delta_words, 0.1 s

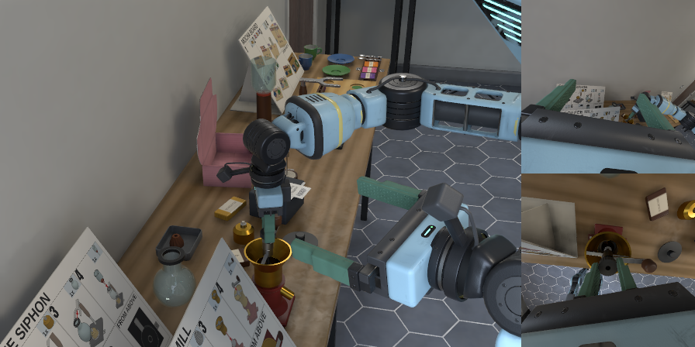R 3 783 1127, 1 100 1, -10 -1 99, 30. L 75 392 586, -75 7 65, 64 -16 75, 110. Base. Camera 1792, -1 50 87, 100 2 0

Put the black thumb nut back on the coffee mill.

R right 1 down 7 tipaway 0 close 30 L right 0 B500500500
